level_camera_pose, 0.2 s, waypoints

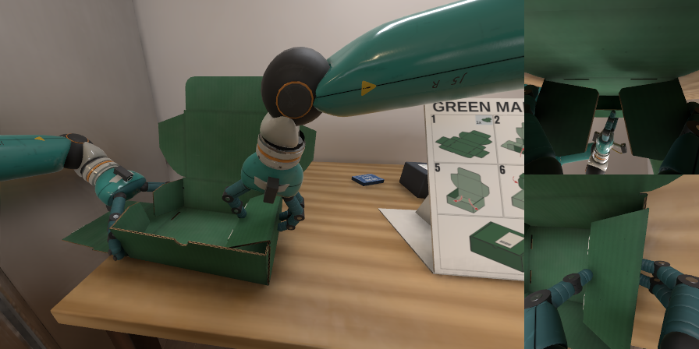R -4 211 292, -16 92 35, 98 19 -5, 59, tips 0 -35 139, 12 42 141, -12 40 142. L -201 238 328, 80 56 -20, 26 -4 96, 126, tips 0 102 126, 12 -98 131, -12 -105 126. Base. Head 8 23. Camera 270, 0 39 92, 100 0 0
R499553323484592535598519495059t500500500i500500500m500500500 L450560332580556480526496596126t500500500i500500500m500500500 B500500500 E500500

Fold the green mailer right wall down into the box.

R497553323481592534598522496043t500515495i500481498m500484498 L452560332581555481526496596126t500497502i500499500m500506505 E499500
